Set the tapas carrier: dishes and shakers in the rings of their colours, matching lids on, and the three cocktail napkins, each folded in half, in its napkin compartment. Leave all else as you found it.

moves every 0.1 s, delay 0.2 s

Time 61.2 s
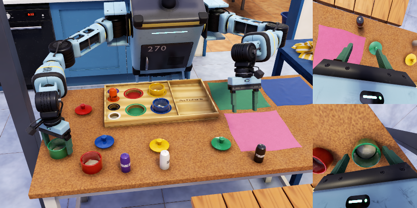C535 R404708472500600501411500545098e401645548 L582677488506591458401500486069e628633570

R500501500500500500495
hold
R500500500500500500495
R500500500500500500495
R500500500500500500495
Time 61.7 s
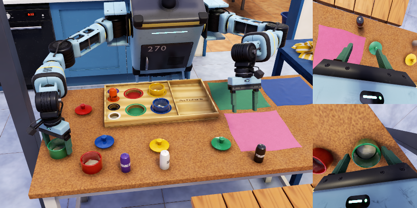C535 R404708472500600501411500545091e401645548 L582677488506591458401500486069e628633570

R500500500500500500495
R500500500500500500495
R500500500500500500495
R501500500500500500495
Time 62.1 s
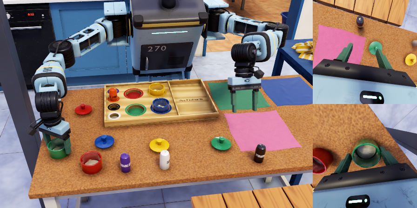C535 R404708472500600501411500545081e401645548 L582677488506591458401500486069e628633570

R501500500500500500495
R500500500500500500495
R500500500
hold
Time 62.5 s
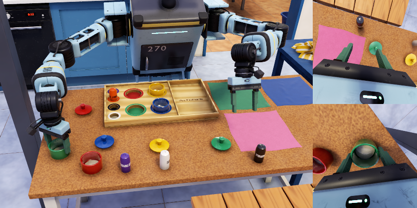C535 R404708472500600501411500545074e401645548 L582677488506591458401500486069e628633570

R500500500500500500495
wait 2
R500496500500500500504
R500491500
R500482500
R501475501e497485502
R506467505
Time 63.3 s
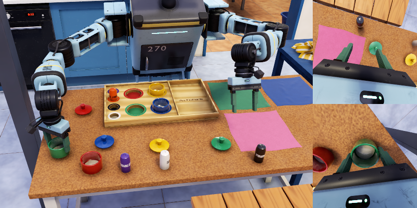C535 R404703472500600500411500545074e400644548 L582677488506591458401500486069e628633570

R512465511500498500500
R521475520500495500500
R528487527500492500500
R532495530500491500500
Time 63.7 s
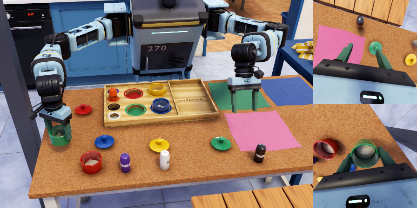C535 R410692477500600500409500542074e395637552 L582677488506591458401500486069e628633570

R533498530501491499500
R533500530501492499500
R533501530500492500500
R533501530500492500500
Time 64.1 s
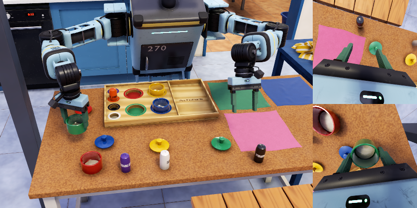C535 R424690489500600500404500529074e389637557 L582677488506591458401500486069e628633570

R533500530501492499500
R533500530501492499500e499498501
R533501530501491500500e501497499
R533500530500491500500e503498497
